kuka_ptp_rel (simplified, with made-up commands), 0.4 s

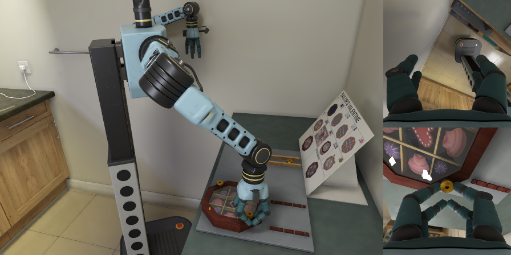R joints 57 101 -102 106 -103 48 -156, 258 -531 63, -2 -8 -100, 97 -24 -1, 19, tips 18 -17 131, 19 18 131, -19 7 127, -19 -8 128. L joints 82 95 -60 129 -75 107 -53, 322 359 376, 0 0 -100, 0 -100 0, 106, tips 19 61 131, 19 -61 131, -19 -61 131, -19 61 131. Torso joints 840. Base. Camera -32 -1072 662, 20 87 -44, 97 -24 -4

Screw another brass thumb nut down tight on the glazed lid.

R: PTP_REL {A1 3.62, A2 0.09, A3 -2.91, A4 0.16, A5 2.71, A6 3.35, A7 42.20}
R: GRIP(3.3)
R: SET_thumb({thumb_x -0.1, thumb_y 3.6, thumb_z -1.5})
R: SET_index({index_x 0.0, index_y -3.7, index_z -1.5})
R: SET_middle({middle_x 0.0, middle_y -2.3, middle_z -1.0})
R: SET_ring({ring_x 0.0, ring_y 2.0, ring_z -1.0})
L: GRIP(106.0)
